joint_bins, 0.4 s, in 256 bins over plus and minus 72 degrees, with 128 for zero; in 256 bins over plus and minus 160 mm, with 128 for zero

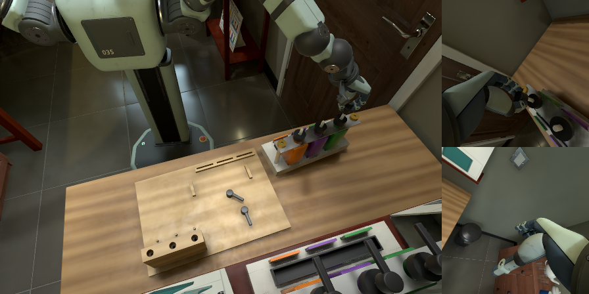R joints 169 36 41 88 78 -27 -37, 475 -329 1239, 1 1 -100, 96 -29 0, 81, tips 13 -10 103, 18 89 104, 3 90 105, -11 90 102. L joints 150 27 -35 91 33 -21 33, 371 643 997, 0 0 -100, 11 -99 0, 16, tips 12 -25 104, 20 -54 105, 5 -53 105, -8 -36 47. Torso joints 697. Base. Camera 813 277 1536, -54 1 -84, 7 100 -3

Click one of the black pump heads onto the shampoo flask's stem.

128 128 128 128 128 128 128 255 128 128 128 128 128 128 128 128 128 128 128 128 126 129 129 127 129 127 130 3 128 128 128 128 128 128 128 128 128 128 128 128 128 128 128 128
